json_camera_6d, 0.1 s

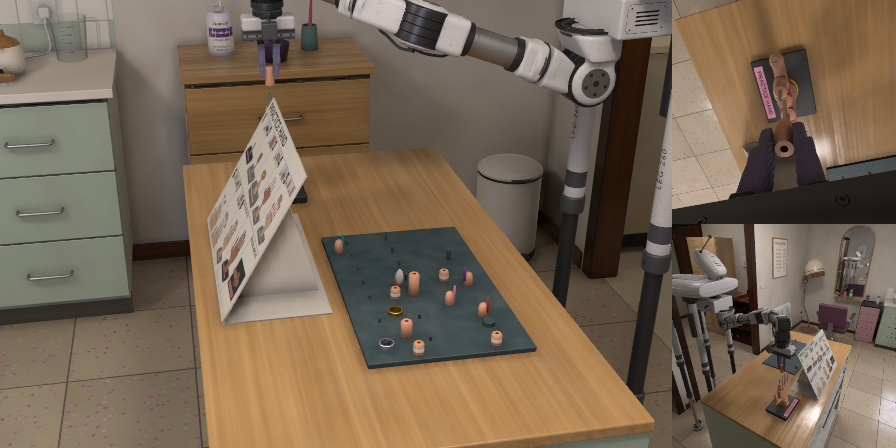R -144 -332 1968, 1 90 43, 99 -8 15, 17. Base. Camera 825, 0 -90 -43
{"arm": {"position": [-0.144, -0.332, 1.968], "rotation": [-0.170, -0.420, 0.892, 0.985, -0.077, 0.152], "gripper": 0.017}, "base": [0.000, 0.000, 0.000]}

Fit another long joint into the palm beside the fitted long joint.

{"arm": {"position": [-0.144, -0.318, 1.971], "rotation": [-0.171, -0.420, 0.891, 0.985, -0.078, 0.152], "gripper": 0.000}, "base": [0.000, 0.000, 0.000]}
